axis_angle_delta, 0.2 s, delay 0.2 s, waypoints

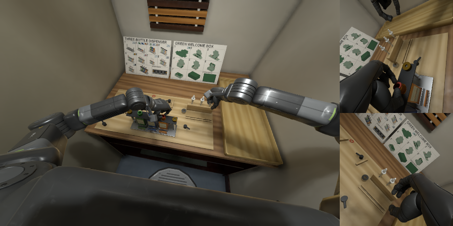R 466 -149 228, 0 0 -100, 98 20 0, 24, tips 14 28 124, 24 66 125, 6 67 125, -10 41 66, -22 39 59. L 399 98 160, 0 0 -100, -67 74 0, 4, tips 18 -33 106, 18 -59 107, 6 -45 65, -10 -42 58, -22 -41 53. Base. Camera 64 11 689, 56 8 -82, 15 -99 0

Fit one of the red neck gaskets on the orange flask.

right position: 0.0 -0.1 0.0; rotation: 0.78 0.22 0.59 0.2; gripper: 2.4; thumb: 0.0 0.0 0.0; index: 0.1 -0.1 0.0; middle: 0.0 0.1 0.0; ring: 0.0 0.0 0.0; little: 0.0 0.0 -0.1
left position: 0.0 0.0 -0.2; rotation: -0.34 0.86 -0.38 0.2; gripper: 0.0; thumb: 0.0 -0.3 -0.1; index: 0.0 0.3 -0.1; middle: 0.0 0.0 0.0; ring: 0.0 0.0 0.0; little: 0.1 0.1 0.1
base: 0.0 0.0 0.0
